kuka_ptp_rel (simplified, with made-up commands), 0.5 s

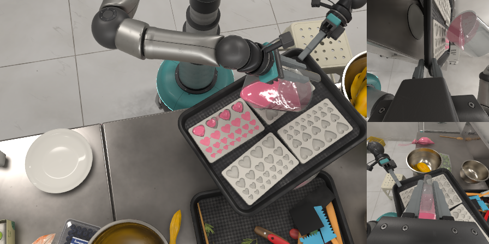R joints 99 29 -86 95 -60 46 -24, 426 126 343, 6 81 -58, 100 -8 -2, 22. L joints 129 130 -144 125 122 -49 15, 290 229 151, 54 -76 -37, 21 -30 93, 17. Torso joints 301. Camera 800 -256 1198, -33 9 -94, 19 98 2

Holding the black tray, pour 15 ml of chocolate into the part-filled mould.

R: PTP_REL {A1 -2.22, A2 2.96, A3 1.60, A4 0.95, A5 0.99, A6 -0.24, A7 -3.10}
R: GRIP(0.3)
L: PTP_REL {A1 -0.03, A2 0.00, A3 0.00, A4 0.08, A5 -0.05, A6 0.06, A7 0.05}
L: GRIP(13.9)
